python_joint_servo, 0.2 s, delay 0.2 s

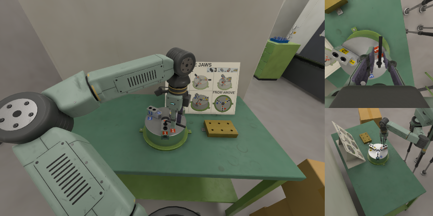R joints -73 112 70 117 61 96 -129, 607 54 162, -1 -1 -100, -98 19 1, 24. Torso joints 606. Base. Camera 239 20 527, 76 18 -63, 23 -97 0
arm.servo_j([-1.276, 1.956, 1.222, 2.042, 1.060, 1.682, -2.247])
arm.gripper.move(0.024)
torso.move(0.606)
base.move(0.000, 0.000, 0.000)

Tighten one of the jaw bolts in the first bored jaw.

arm.gripper.move(0.000)
